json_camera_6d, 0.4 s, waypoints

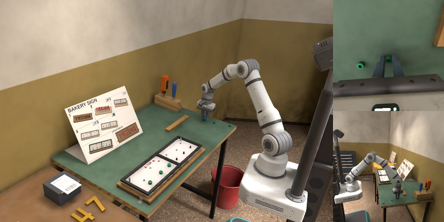R 251 53 1980, -6 89 45, -88 -26 40, 16. Base. Camera 1762, 6 -89 -45
{"arm": {"position": [0.251, 0.053, 1.980], "rotation": [-0.478, 0.373, -0.795, -0.877, -0.262, 0.404], "gripper": 0.016}, "base": [0.000, 0.000, 0.000]}

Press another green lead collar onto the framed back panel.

{"arm": {"position": [0.245, 0.031, 1.944], "rotation": [-0.478, 0.374, -0.795, -0.877, -0.263, 0.403], "gripper": 0.008}, "base": [0.000, 0.000, 0.000]}
